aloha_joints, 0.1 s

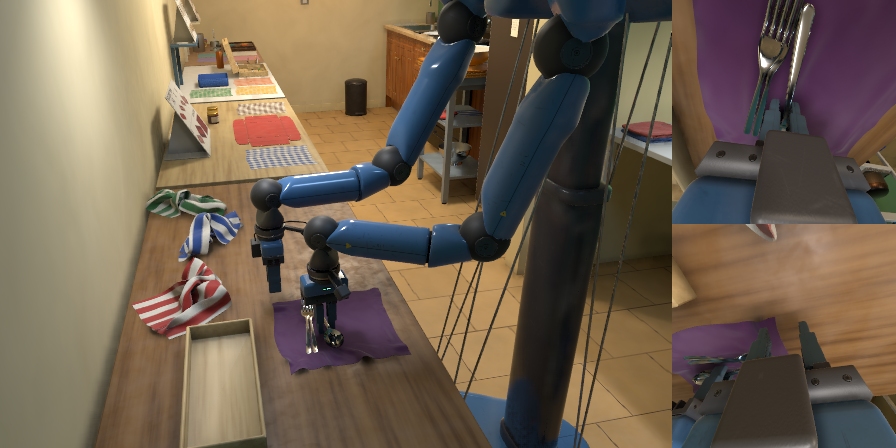R joints -13 24 70 0 -94 14, 565 -100 852, 0 0 -100, -1 -100 0, 42. L joints -22 11 83 0 -94 -64, 471 56 819, 0 0 -100, -100 -7 0, 15. Torso joints 744. Base. Camera 647 1065 1540, -18 -89 -42, -98 21 -2
[-0.388, 0.186, 1.451, 0.001, -1.641, -1.117, 0.16, -0.235, 0.414, 1.225, -0.001, -1.639, 0.244, 0.44, 0.744, 0.000, 0.000, 0.000]

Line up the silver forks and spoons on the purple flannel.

[-0.390, 0.184, 1.455, 0.001, -1.644, -1.115, 0.16, -0.235, 0.414, 1.225, -0.001, -1.639, 0.244, 0.44, 0.744, 0.000, 0.000, 0.000]
